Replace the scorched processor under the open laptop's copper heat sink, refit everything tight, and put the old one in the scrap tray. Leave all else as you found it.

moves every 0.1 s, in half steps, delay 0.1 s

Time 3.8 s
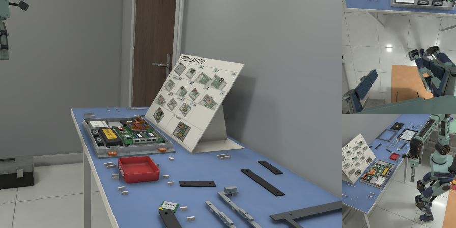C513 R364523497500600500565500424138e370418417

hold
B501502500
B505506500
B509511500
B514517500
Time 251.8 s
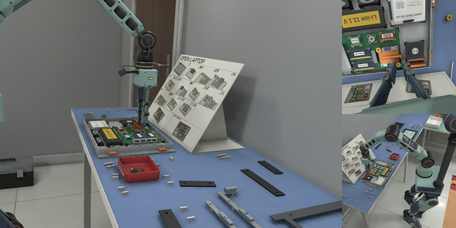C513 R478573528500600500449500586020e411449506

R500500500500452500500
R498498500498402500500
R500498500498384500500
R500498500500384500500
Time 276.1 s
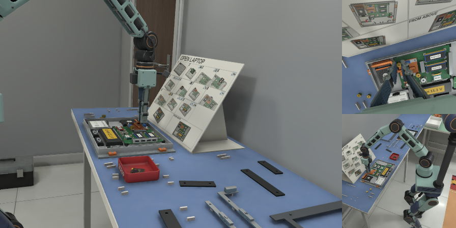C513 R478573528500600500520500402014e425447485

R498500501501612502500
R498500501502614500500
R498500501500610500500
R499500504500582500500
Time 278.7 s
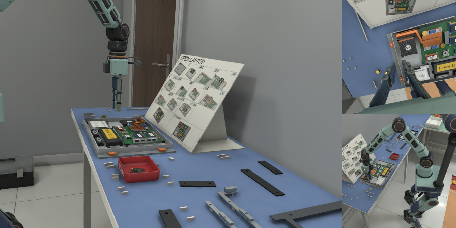C513 R446567548501600500557500418022e411438491

R437526536500404500500
R461530525500418500500
R482528512500440500500
R495520503500466500500
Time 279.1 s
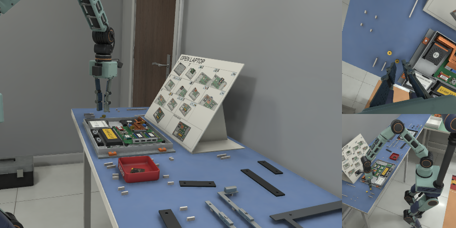C513 R434572554500600500595500470022e414442494

R498510501500484502500
hold
hold
hold
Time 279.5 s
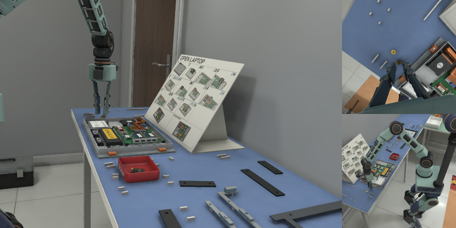C513 R434574555500600500598500481022e415443494

hold
hold
R500512500
R500524500
R500526500
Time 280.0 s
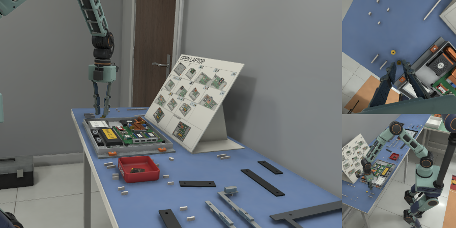C513 R434576555500600500598500481022e415444495

R500518500
R500508500
hold
hold
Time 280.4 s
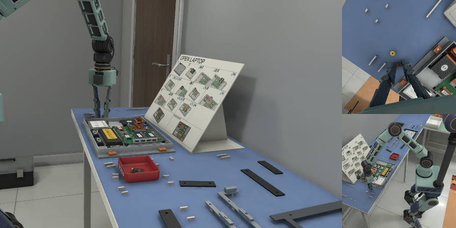C513 R434579555500600500598500481022e416446496

R500500500500500500478
hold
hold
hold
hold
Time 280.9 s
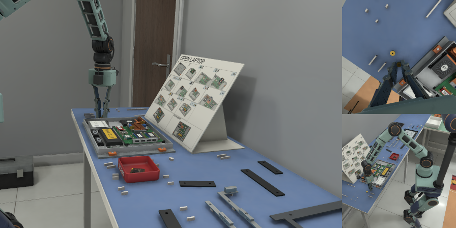C513 R434579555500600500598500481014e416446496

hold
hold
hold
R500486500500494500500
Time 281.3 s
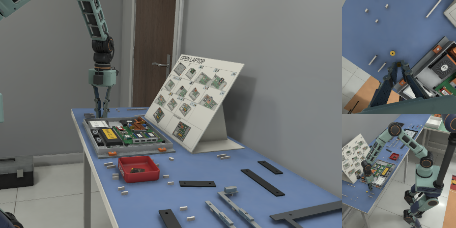C513 R434579555500600500598500481014e416446496

R503470497500484498500
R516448487500462498500
R531438475500442500500
R552448458500434502500e528490431
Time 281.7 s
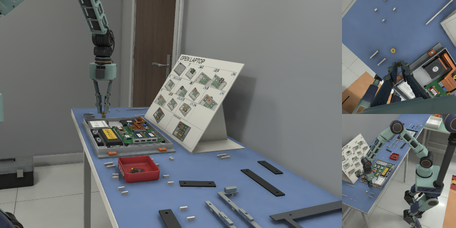C513 R437569552501600500600499507014e416441489

R570470444500432502500
R582488436500434502500
R583498435500438500500
R583502435500440498500
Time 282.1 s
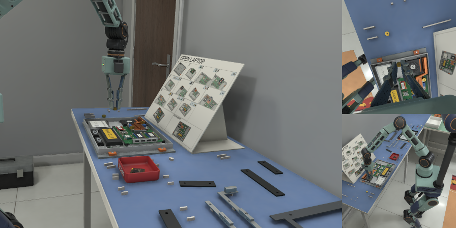C513 R453565539499600500585500553014e424443474

R583500435499440498500
R583500435498440500500
R580500436500440500500
R578500437500442498500
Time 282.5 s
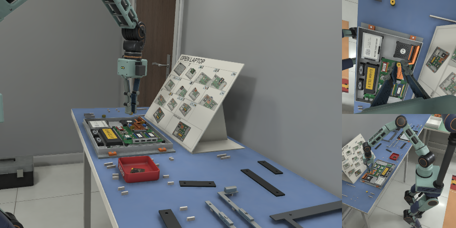C513 R471565525499600500553500585014e431448462

R568500445500450498500e525530453
R549502461498464500500e519526466
R531502475498476500500
R515500489499486498500
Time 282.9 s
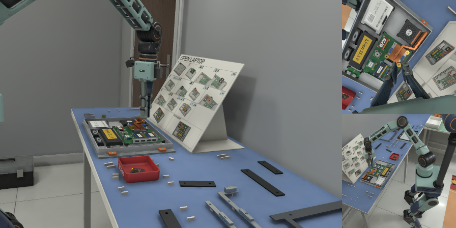C513 R482565516499600500527500596014e436453454

R505500497
hold
R500500500
hold
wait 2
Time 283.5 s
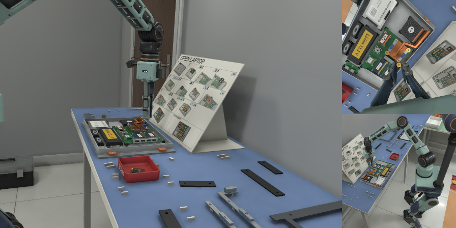C513 R483565515500600500525500597014e436453454

R500520500
R500538500502504500500
R500534500502524500500
R500516500500546500500
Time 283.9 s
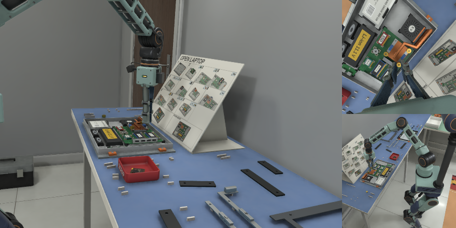C513 R483571515500600501532500595014e437456455

R500508500500556500500
R502510499500552500500
R500506500500532500500
R500502500500512500500
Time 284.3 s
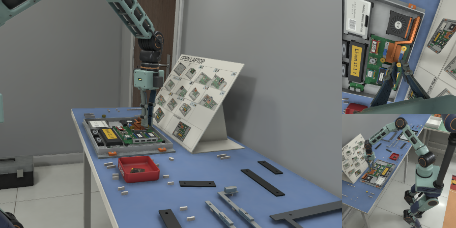C513 R483572515500600500562500578014e436454458

hold
hold
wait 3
R500504500500546500500
R500504500500592500500
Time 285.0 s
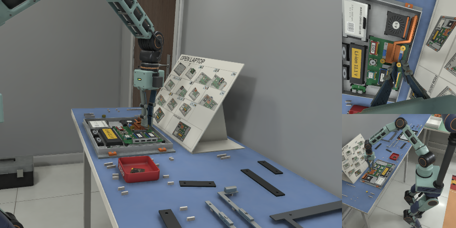C513 R483572515500600500567500574014e436453460

R500502500500610500500e486484530
R500502500500614500500
R500502500500614500500
R500502500500614500500
